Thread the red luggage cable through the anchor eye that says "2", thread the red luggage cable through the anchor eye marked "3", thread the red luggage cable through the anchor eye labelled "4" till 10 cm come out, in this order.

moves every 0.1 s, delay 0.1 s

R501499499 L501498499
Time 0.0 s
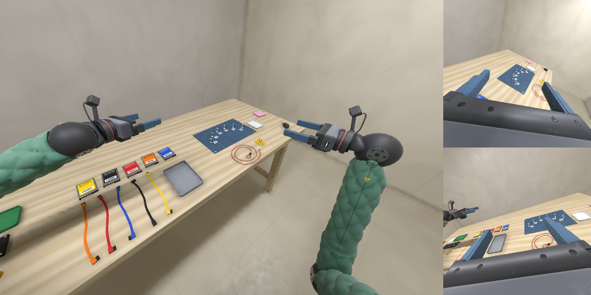C539 R564567363426508567568512573110e601679279 L435567375545519587589492456110e314589254

hold
L501498499501500499500
L502497501501500498500e501504503
L503496503502500497500e502506505
L503493505503500496500e504509507
L504493506503500494500e505512508
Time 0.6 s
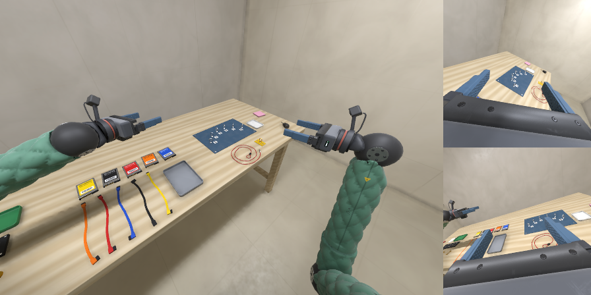C539 R564567363426509567568512573110e601679279 L436566377546515588589490455110e314590255

L506491507503500493500e505511511
L508490508504501491500e506512512
L509490508505501490500e507514513
L511489509506502490500e507516514
L514488509506503489500e509516517
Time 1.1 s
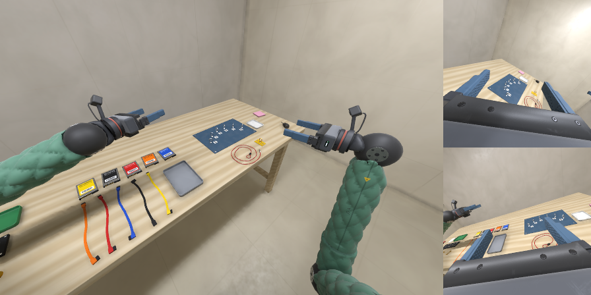C539 R564567363426509567568512573110e601679279 L439562381548502588586480454110e317595260

L517488509506505488500e510516519
L520489508506506488500e511517521
L523489507506508488500e513517523
L527489506506509489500e514517525
L531490503506511490500e516516527
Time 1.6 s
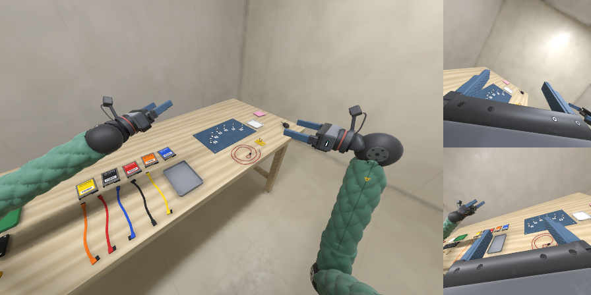C539 R564567363426509567568512573110e601679279 L448556387555482581575468442110e321603269

L535492501505512490500e517515529
L539494500504514492500e518513531
L544497498503516494500e520512534
L548500495503517495500e521510535
L552504492502518497500e523508537
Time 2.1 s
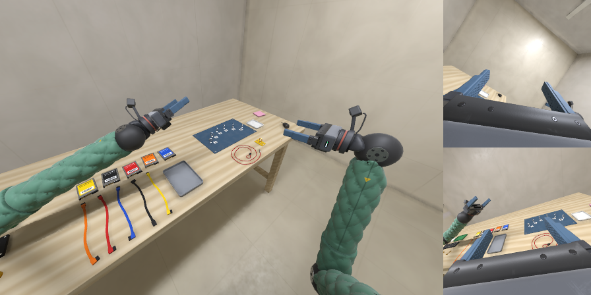C539 R563567363426509567568512573110e601679279 L468554387569467564553463424110e330610284

L555507490501519500500e523505538
L557512489499520503500e525503539
L559516487498519506500
L560521486497519508500e527498540
L560526485497518511500e529497540
